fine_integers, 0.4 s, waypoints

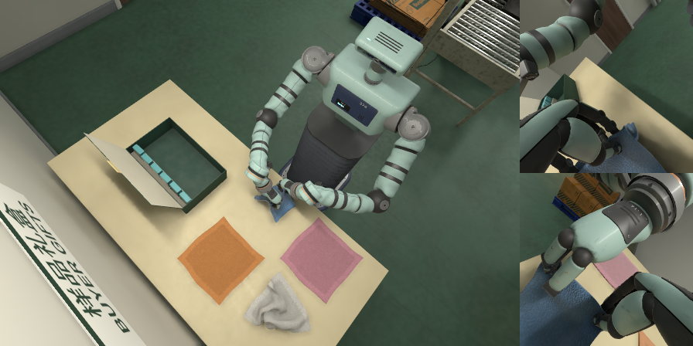R 563 -6 94, 0 0 -100, 5 100 0, 3, tips 13 33 103, 13 49 104, 2 49 105. L 488 -2 94, 0 0 -100, 4 100 0, 3, tips 14 -31 104, 24 -44 104, 4 -48 104. Base. Camera 949 142 1257, -35 -22 -91, -65 75 7
56276,-609,9370,-773,-31384,70,284,1342,3343,10327,1334,4911,10446,228,4864,10492,48833,-198,9403,642,31392,26,250,1422,-3090,10409,2367,-4408,10429,392,-4792,10436,0,0,0

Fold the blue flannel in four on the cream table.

56198,-672,12720,-786,-31384,67,29,1586,5693,9163,1614,3245,9683,353,3923,10015,48627,-156,12601,660,31418,14,0,1658,-5755,9089,1612,-3049,9747,410,-3997,10070,1,4,0
